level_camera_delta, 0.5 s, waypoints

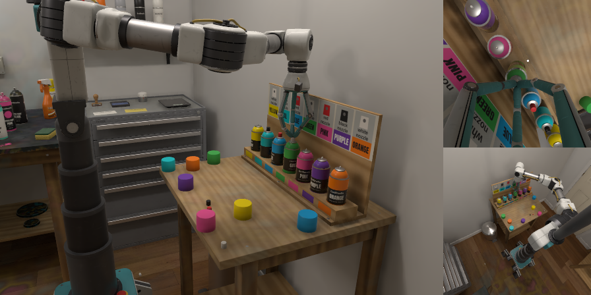R 236 339 1103, 0 100 0, -80 0 61, 1, tips 0 -8 198, 5 3 198, -6 4 198. Base. Camera 1364, 0 33 94, 100 -1 0

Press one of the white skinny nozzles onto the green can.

R500508501500500500509t500514495i482489492m518489491
